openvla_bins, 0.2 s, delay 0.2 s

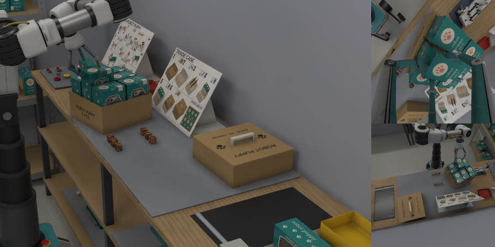R -412 -211 2419, 26 75 61, 70 -58 42, 63, tips 0 -25 196, 40 18 199, -41 19 199. Base. Camera 1044, 1 -91 -41

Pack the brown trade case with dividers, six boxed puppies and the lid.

128 135 131 128 128 128 70 128 128 128 128 128 128 128 128 128 128 128 128
